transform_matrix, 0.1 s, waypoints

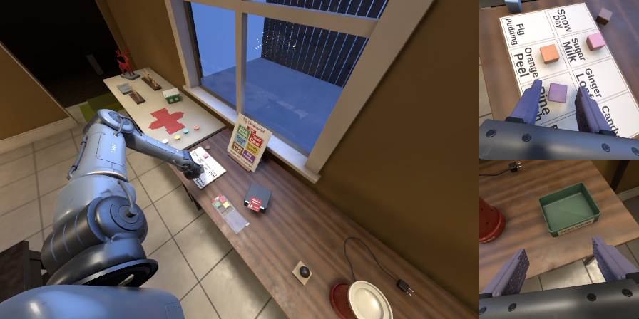R 371 -400 137, 71 -1 -71, -1 -100 0, 94. L 271 689 53, 19 61 -77, 95 -30 0, 50. Base. Head 59 51. Camera 199 66 838, 33 55 -77, 86 -51 0
right matrix: 0.709 -0.013 0.705 0.371 -0.007 -1.000 -0.011 -0.400 0.705 0.003 -0.709 0.137; gripper: 0.094
left matrix: 0.227 0.954 0.193 0.271 0.734 -0.298 0.611 0.689 0.640 0.003 -0.768 0.053; gripper: 0.050
base: 0.000 0.000 0.000
head: 1.031 0.882

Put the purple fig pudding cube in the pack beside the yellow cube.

right matrix: 0.712 -0.005 0.702 0.372 -0.001 -1.000 -0.006 -0.400 0.702 0.003 -0.712 0.137
left matrix: 0.231 0.953 0.199 0.274 0.732 -0.304 0.609 0.697 0.641 0.005 -0.768 0.042
base: 0.000 0.000 -0.001
head: 1.028 0.883
